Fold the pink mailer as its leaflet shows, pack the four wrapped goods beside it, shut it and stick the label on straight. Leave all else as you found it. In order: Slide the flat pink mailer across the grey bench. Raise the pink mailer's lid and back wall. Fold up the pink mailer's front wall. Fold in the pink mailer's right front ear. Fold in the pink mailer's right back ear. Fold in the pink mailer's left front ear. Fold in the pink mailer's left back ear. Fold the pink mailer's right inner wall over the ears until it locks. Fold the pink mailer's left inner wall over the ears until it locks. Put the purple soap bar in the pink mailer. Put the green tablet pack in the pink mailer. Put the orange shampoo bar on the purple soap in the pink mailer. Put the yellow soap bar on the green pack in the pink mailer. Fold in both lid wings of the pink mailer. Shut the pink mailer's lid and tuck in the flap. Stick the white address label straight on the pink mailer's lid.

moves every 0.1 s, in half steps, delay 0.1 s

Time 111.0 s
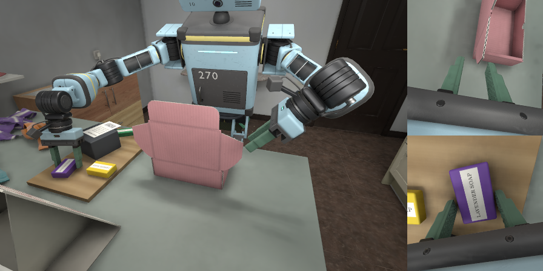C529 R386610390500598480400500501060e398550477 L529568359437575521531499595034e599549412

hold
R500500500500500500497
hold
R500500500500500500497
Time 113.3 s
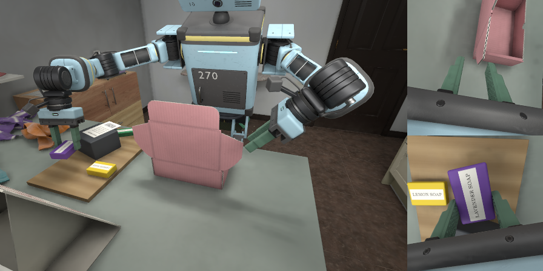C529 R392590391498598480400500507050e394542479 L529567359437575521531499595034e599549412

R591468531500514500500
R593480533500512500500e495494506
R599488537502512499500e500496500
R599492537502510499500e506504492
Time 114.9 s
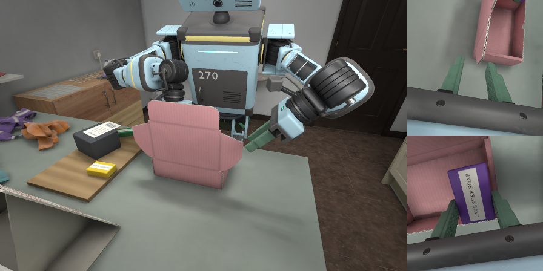C529 R476591402494598481404500529050e419548458 L529568359437575521531499595034e599549412

R597534475
R589542476
R570556477
R548572479
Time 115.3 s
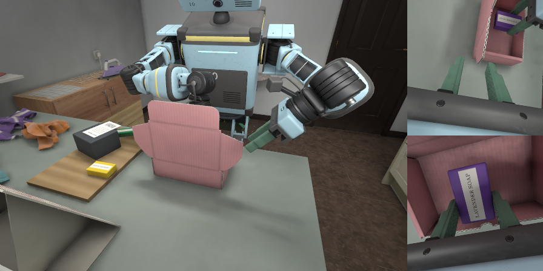C529 R499600396494598481404500529050e441552450 L529567359437575521531499595034e600549412

R525566486
R508546493
R499522498
R498508501500500500513
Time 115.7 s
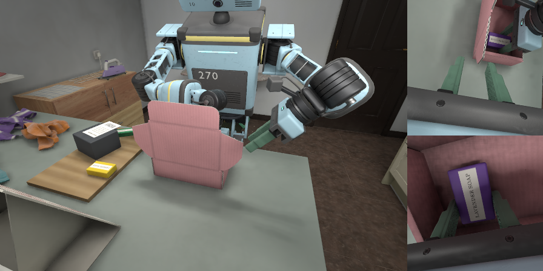C529 R504611394494598481404500529050e445557450 L529568359437575521531499595034e600549412

hold
hold
hold
hold
hold
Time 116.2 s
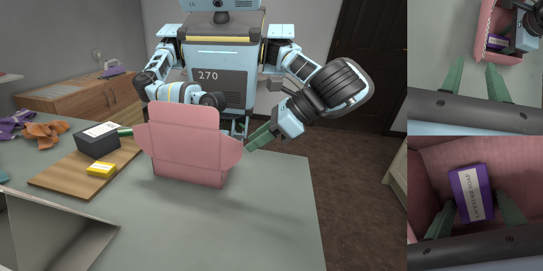C529 R504612394494598481404500529063e445557450 L529568359437575521531499595034e600549412

R500470500
R495440504500502500505e488466493
R473426521500504500500
R446432537500508500500
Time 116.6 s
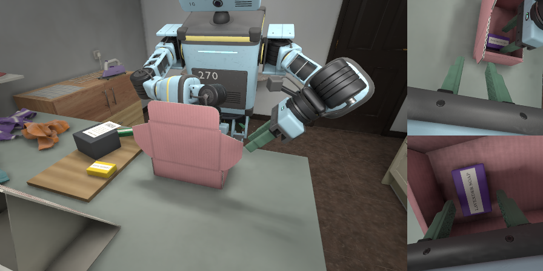C529 R502602395494598481405500531068e441552450 L529567359437574521531499595034e600549412

R422446546500518500500
R409460550500530500500
R403470552501534502500e415494536
R403474554501536502500e414478540
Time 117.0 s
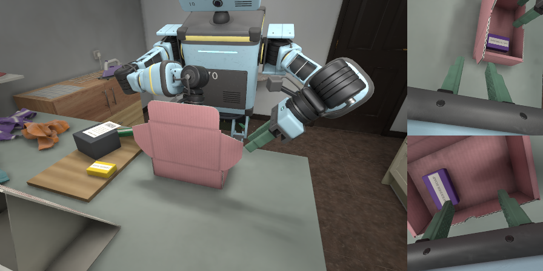C529 R486593404491598481411500545068e429551454 L529568359437575521531499595034e599549412

R401478554502536499500e413464545
R402482556502536499500e413454551
R401492561502538499500e418468560
R405494560500536500500e428486565
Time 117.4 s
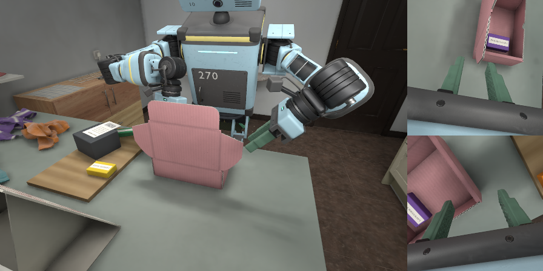C529 R463589417486598485428500569068e406543467 L529568359437575521531499595034e600549412

R404498562501536502500e430496573
R406500562502534501500e437496575
R406498562502532499500
R408500563500532500500
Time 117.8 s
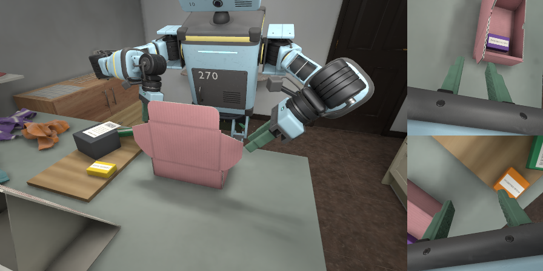C529 R442588431482598489448500585068e391542484 L529568359437574521531499595034e600549412

R408500563500530500500
R408500563500528500500
R408500563502528499500
R416500561502526501500
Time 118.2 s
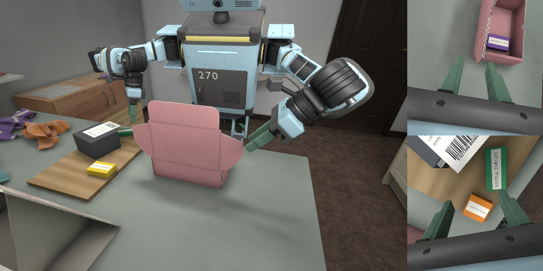C529 R425588443481598492465500594068e383541500 L529567359437575521531499595034e600549412

R447500539501516502500
R483500511
hold
hold
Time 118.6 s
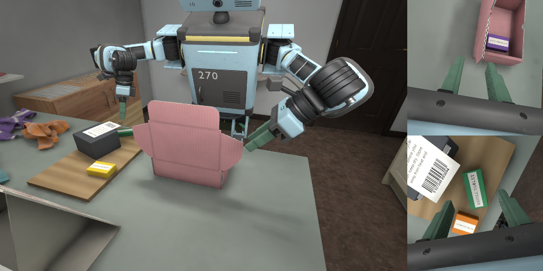C529 R415588449480598495474500597068e379539513 L529567359437575521531499595034e600549412

hold
hold
R500534500504500486500
R502566499508500472500e497508520
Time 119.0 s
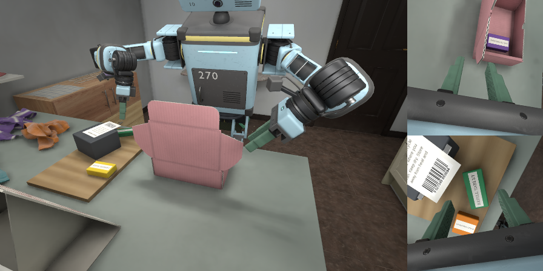C529 R415589449481598495474500597068e379539513 L529567359437575521531499595034e600549412

R500576500508500471500
R500568500504500478500
R501562502502500487500
R502552499
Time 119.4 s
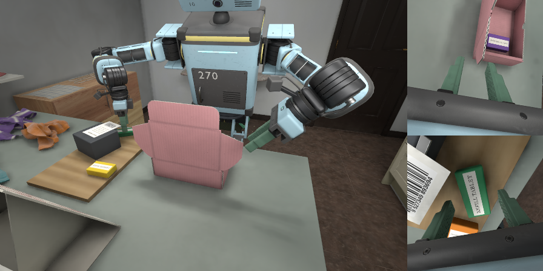C529 R415604450499600500474499597068e379542517 L529567359437575521531499595034e600549412

R502532499
hold
hold
R500498500500500500497
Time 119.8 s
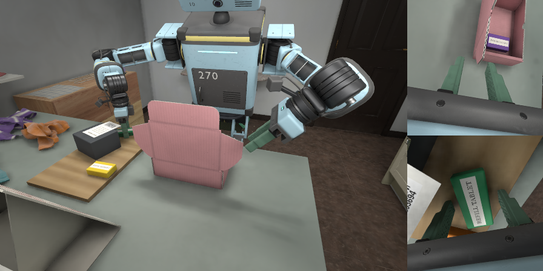C529 R416610450500600500474500597068e380544517 L529567359437575521531499595034e600549412

R500500500500500500496
hold
R500500500500500500497
hold
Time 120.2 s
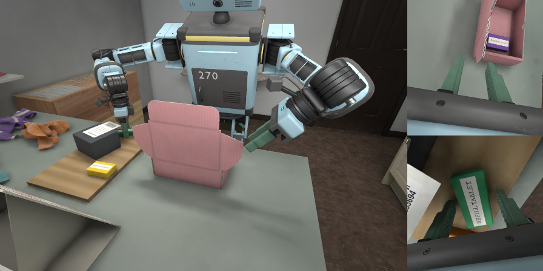C529 R416610450500600500474500597061e380544517 L529568359437575521531499595034e600549412

R500500500500500500497
hold
R500500500500500500497
hold
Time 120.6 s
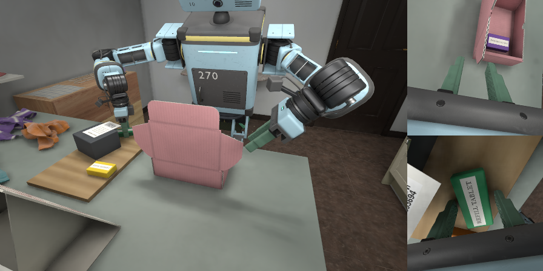C529 R416610450500600500474500597055e380544517 L529568359437575521531499595034e600549412

R500500500500500500497
hold
R500500500500500500497
hold
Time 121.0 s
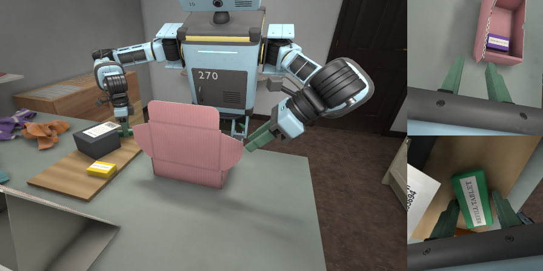C529 R416610450500600500474500597049e380544517 L529568359437575521531499595034e600549412

R500500500500500500497
hold
R500500500500500500497
hold
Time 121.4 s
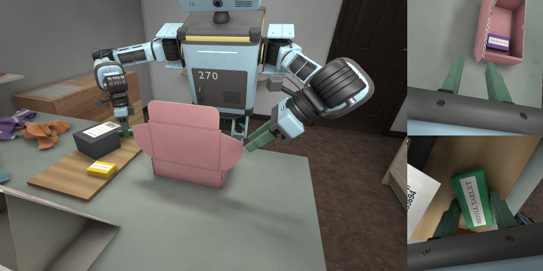C529 R416610450500600500474500597043e380544517 L529568359437575521531499595034e600549412

R500500500500500500497
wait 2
R500498500
R500486500
R500470500
R500448500
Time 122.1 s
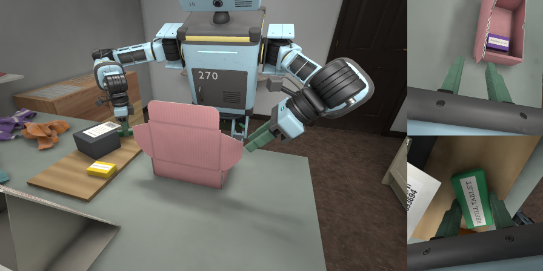C529 R416609450500600500474500597041e379544517 L529568359437575521531499595034e600549412

R500428500
R499416498
R500422500
R500450500
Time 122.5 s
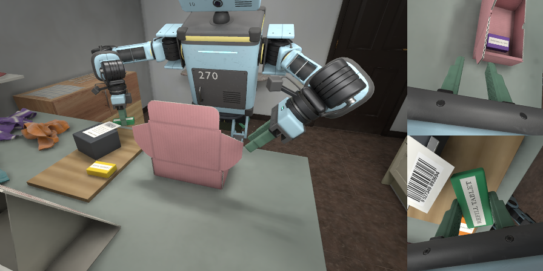C529 R415592449500600500474500597041e379539517 L529567359437575521531499595034e600549412

hold
hold
hold
hold
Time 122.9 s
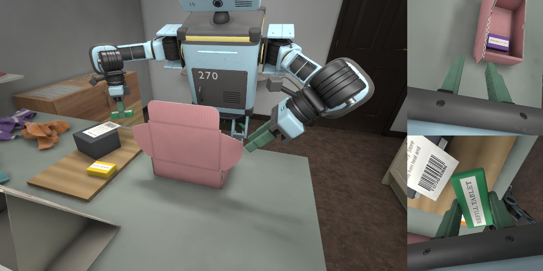C529 R415588449500600500474500597041e379539517 L529568359437575521531499595034e600549412

R532492474500484500500e506496458
R564486448500470500500e519504415
R579484435501464502500e526508398
R579488435500464500500e534508402
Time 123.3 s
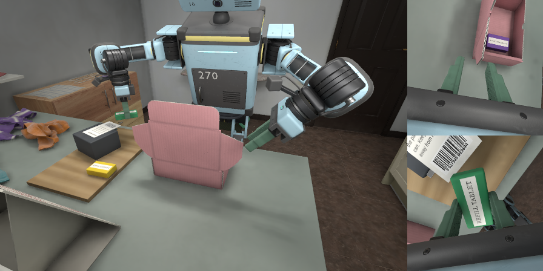C529 R424586442500600500461500592041e380539508 L529567359437575521531499595034e599549412

R577492437500464500500e540508404
R580492439500464500500e545502407
R582498438500464500500
R581498436500464500500
